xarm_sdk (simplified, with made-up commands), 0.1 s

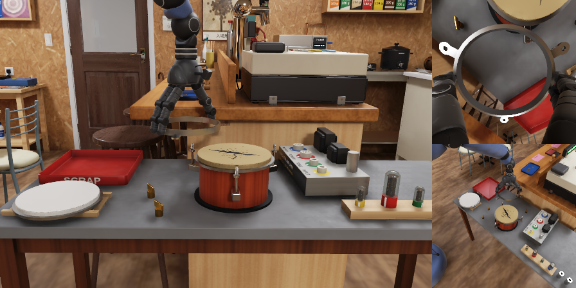R 534 -917 147, 0 0 -100, -27 96 0, 152, tips 0 -103 170, 15 104 170, -15 103 170. Base. Camera -358 -455 369, 82 -51 -27, -53 -85 1
arm.set_servo_cartesian([534.2, -917.0, 147.1, 179.9, -0.1, -164.1])
arm.set_gripper_position(850)
arm.move_thumb(0.0, -103.4, 169.6)
arm.move_index(15.2, 103.5, 169.9)
arm.move_middle(-15.2, 103.3, 169.8)
base.move(0.0, 0.0, 0.0)

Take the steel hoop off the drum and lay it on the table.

arm.set_servo_cartesian([559.6, -914.8, 112.9, 180.2, 0.1, -166.6])
arm.move_thumb(0.0, -72.6, 181.5)
arm.move_index(15.2, 79.2, 179.8)
arm.move_middle(-15.2, 79.0, 179.6)
